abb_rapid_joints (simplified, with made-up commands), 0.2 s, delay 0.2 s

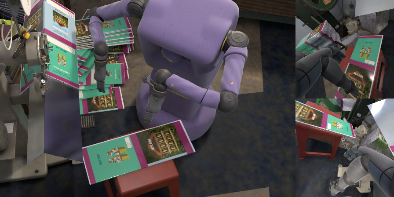R joints 14 57 -12 134 46 -77 31, 439 -294 638, -23 4 -97, 95 22 -21, 83, tips 17 -11 104, 26 92 107, 7 92 107. L joints 103 20 -87 110 55 -97 102, 554 35 759, -12 -8 -99, -96 -23 13, 83, tips 17 11 104, 26 -92 107, 7 -92 107. Torso joints 120. Camera 1331 355 2089, -52 -23 -82, -47 88 6
T_ROB_R: MoveAbsJ [14.3,56.9,-11.6,133.8,46.5,-77.4,31.3], v10, fine, tool0;
T_ROB_R: g_MoveTo 82.6;
T_ROB_R: Set_thumb [16.7,-10.9,104.2];
T_ROB_R: Set_index [26.3,91.8,106.6];
T_ROB_R: Set_middle [7.2,91.8,106.6];
T_ROB_L: MoveAbsJ [102.6,19.8,-86.8,110.5,55.3,-96.7,102.3], v10, fine, tool0;
T_ROB_L: g_MoveTo 82.6;
T_ROB_L: Set_thumb [16.8,10.8,104.2];
T_ROB_L: Set_index [26.3,-91.8,106.5];
T_ROB_L: Set_middle [7.2,-91.8,106.5];
Set_torso [119.5];

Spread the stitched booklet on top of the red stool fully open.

T_ROB_R: MoveAbsJ [29.2,43.1,-28.9,124.6,38.8,-78.5,21.4], v400, fine, tool0;
T_ROB_L: MoveAbsJ [95.1,20.7,-86.9,93.5,54.0,-89.1,101.4], v400, fine, tool0;
